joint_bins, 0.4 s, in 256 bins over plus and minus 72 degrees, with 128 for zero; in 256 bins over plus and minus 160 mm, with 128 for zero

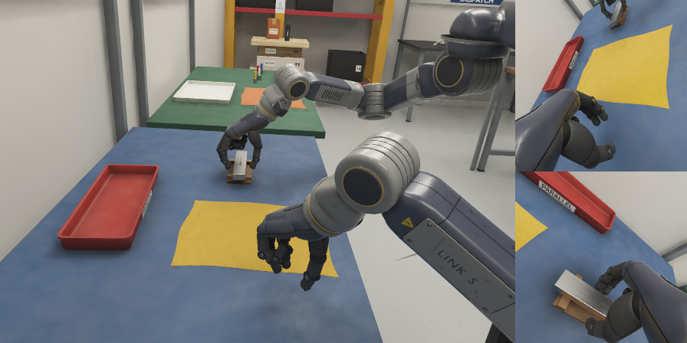R joints 61 64 -79 96 46 -70 30, 551 -272 880, 0 0 -100, 100 3 0, 46, tips 15 16 124, 24 77 125, 6 77 125, -10 40 66, -21 39 60. L joints 65 53 -69 112 70 -83 -15, 438 187 911, 0 -1 -100, -66 75 0, 35, tips 15 -22 124, 24 -72 126, 6 -72 125, -10 -40 66, -21 -39 60. Torso joints 530. Base. Camera 490 661 1279, 2 -91 -41, -100 -4 5

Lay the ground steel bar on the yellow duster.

128 128 128 128 128 128 128 91 128 133 128 128 122 128 128 123 128 128 128 128 128 128 128 128 128 128 128 128 128 128 94 128 128 128 128 128 128 128 128 128 128 128 128 128 128 128 128 128 128 128
